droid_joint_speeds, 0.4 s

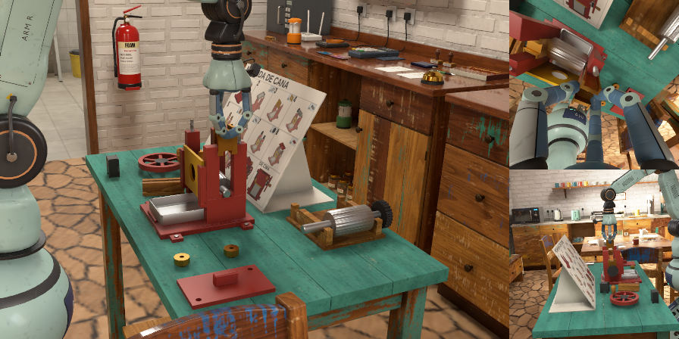R joints -12 1 110 -4 58 104, 382 74 210, 1 -2 -100, -1 -100 1, 14, tips 0 -32 145, 6 4 143, -3 4 145. Torso joints 206. Base. Camera -23 -994 540, 38 86 -34, 92 -39 2

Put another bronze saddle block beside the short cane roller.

[0.01, 0.14, 0.15, -0.01, -0.28, 0.01, 0.75, 0.000, 0.000, 0.000, 0.000, 0.000, 0.000, 0.000, 0.000, 0.000, 0.000, 0.000, 0.000, 0.000]
